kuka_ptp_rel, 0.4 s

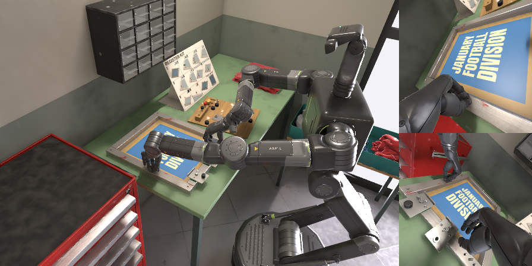R joints 80 24 -92 114 40 -90 94, 443 -26 92, 0 2 -100, 100 -6 0, 14, tips 15 33 124, 21 62 125, 4 62 125, -13 63 121, -28 65 109. L joints 78 5 -63 17 84 -66 -56, 662 131 40, -7 15 -99, -50 85 16, 0, tips 13 -47 122, 21 -44 123, 5 -49 124, -12 -51 122, -28 -88 110. Torso joints 288. Base. Camera 343 1019 975, 12 -78 -61, -98 -19 5

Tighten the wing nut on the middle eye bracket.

R: PTP_REL {A1 2.12, A2 5.28, A3 -1.73, A4 -3.23, A5 10.98, A6 27.01, A7 -30.91}
R: SET_thumb({thumb_x 0.0, thumb_y -4.8, thumb_z 1.0})
R: SET_index({index_x 0.0, index_y 2.0, index_z 0.0})
R: SET_middle({middle_x 0.0, middle_y 1.2, middle_z 0.0})
L: PTP_REL {A1 -0.09, A2 0.31, A3 -0.07, A4 0.69, A5 -0.08, A6 -0.07, A7 0.40}
L: GRIP(0.6)
